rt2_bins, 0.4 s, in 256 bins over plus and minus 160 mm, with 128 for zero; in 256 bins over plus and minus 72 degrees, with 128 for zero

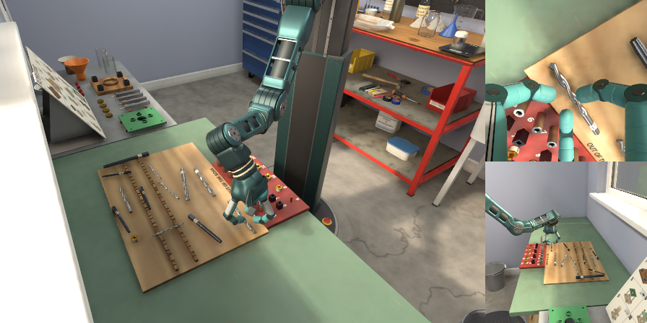R 550 97 26, 0 0 -100, 6 -100 0, 27, tips 0 -22 137, 19 11 137, -19 11 137. Base. Camera 1065 384 657, -69 -41 -60, -52 85 1

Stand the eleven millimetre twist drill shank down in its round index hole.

0 128 128 116 128 128 128 208 128 128 128 128 128 128 128 128 128 128 128 128
